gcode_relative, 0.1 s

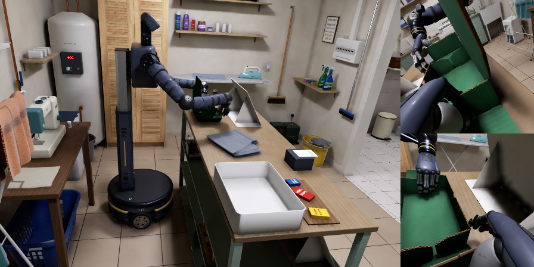R 555 -154 65, -35 26 -90, 63 77 -2, 96, tips 15 -12 123, 21 100 126, 4 106 125, -12 107 122, -28 104 102. L 479 110 17, -20 -22 -96, -3 98 -22, 0, tips 17 -42 123, 21 -53 126, 4 -55 124, -12 -46 120, -27 -49 110. Base. Camera 2 -2078 769, 20 90 -40, 98 -19 7

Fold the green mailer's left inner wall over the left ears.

T1 G91 G1 X0.1 Y0.1 Z1.0 A0.5 B-0.5 C0.5 S83.3
T1 M100 (index) -1.0 2.9 -1.0
T1 M100 (middle) 0.0 -3.0 0.0
T1 M100 (ring) 0.0 -4.0 0.0
T1 M100 (little) 0.0 -3.0 2.0
T2 G91 G1 X2.2 Y0.9 Z1.3 A0.0 B3.0 C1.0 S0.0
